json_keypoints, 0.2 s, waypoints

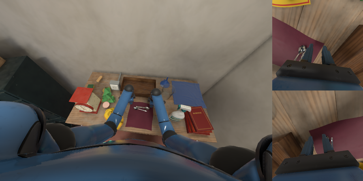R 494 -97 56, 3 1 -100, -99 13 -3, 32. L 504 110 56, 1 -1 -100, 95 30 1, 32. Base. Camera 101 8 870, 55 7 -83, 12 -99 0
{"right": {"points": [491.0, -97.7, 176.2, 520.1, -100.0, 57.0, 468.9, -93.4, 55.6]}, "left": {"points": [502.2, 110.9, 176.2, 528.3, 117.6, 56.5, 479.1, 102.0, 56.0]}, "base": [0.0, 0.0, 0.000]}

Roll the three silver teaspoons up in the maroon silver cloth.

{"right": {"points": [499.9, -99.6, 166.8, 527.6, -100.4, 47.2, 476.0, -97.0, 46.5]}, "left": {"points": [508.7, 103.8, 166.9, 534.9, 106.8, 47.0, 483.9, 98.9, 46.8]}}
